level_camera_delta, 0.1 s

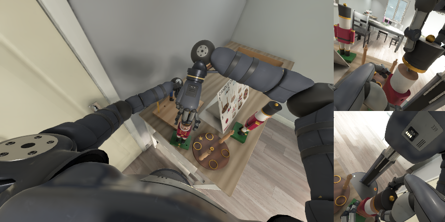R 87 381 238, -2 100 -1, -34 -1 -94, 46, tips 16 15 125, 24 76 126, 6 76 126, -10 43 56, -22 42 51. L 94 511 256, -28 55 -78, -94 0 33, 79, tips 15 0 124, 24 -94 125, 6 -94 125, -10 -41 66, -22 -39 60. Base. Head 17 56. Camera 697, 0 83 56, 100 0 0

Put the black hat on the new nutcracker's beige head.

R500500500500500500485t501513499i499493499m500494499r500500500l500500500 L497505493500500500492t500495500i500506500m500505500r500500500l500500500 B500500500
